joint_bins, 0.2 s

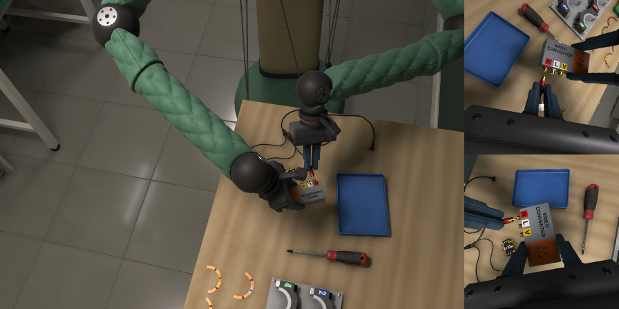R joints 73 25 -87 72 -76 66 -66, 899 5 124, -13 48 -87, 96 26 0, 52. L joints 46 28 -61 105 -154 87 78, 814 45 129, 53 -1 -85, 26 -95 18, 10. Torso joints 845. Camera 1416 -23 1264, -49 -11 -87, -5 99 -9

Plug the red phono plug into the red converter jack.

128 128 128 128 128 128 128 96 129 128 128 126 129 127 127 0 128
